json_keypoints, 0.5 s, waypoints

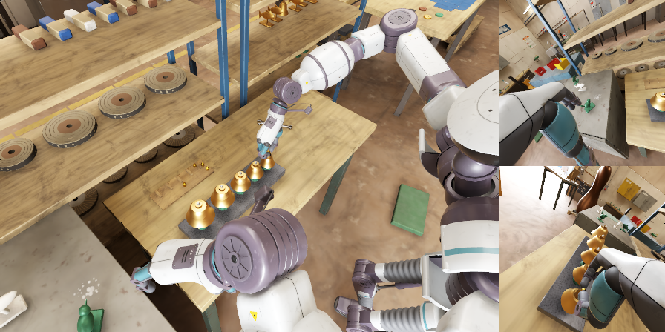R 622 -230 115, -1 1 -100, 34 94 0, 0, tips 23 42 133, 27 70 136, 9 55 79. L 593 399 437, 0 -1 -100, -97 -24 0, 119, tips 21 14 152, 30 -130 154, 6 -130 154. Base. Camera 445 544 992, 20 -61 -77, -94 -34 3
{"right": {"points": [623.5, -230.7, 235.1, 619.1, -239.5, 115.1, 625.8, -220.7, 115.2], "thumb": [23.5, 42.3, 132.6], "index": [27.4, 70.1, 136.1], "middle": [9.0, 55.2, 78.8]}, "left": {"points": [592.9, 399.6, 557.4, 525.9, 381.8, 437.3, 660.7, 415.6, 437.6], "thumb": [21.5, 13.7, 151.9], "index": [29.9, -129.6, 153.6], "middle": [5.8, -130.1, 154.5]}, "base": [0.0, 0.0, 0.000]}

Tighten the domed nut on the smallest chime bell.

{"right": {"points": [622.6, -230.7, 232.8, 623.5, -244.7, 112.8, 620.1, -216.6, 112.8], "thumb": [23.4, 35.5, 132.6], "index": [27.0, 78.4, 135.6], "middle": [9.0, 54.7, 81.2]}, "left": {"points": [593.1, 399.5, 557.2, 526.1, 381.7, 437.1, 660.9, 415.5, 437.3]}}
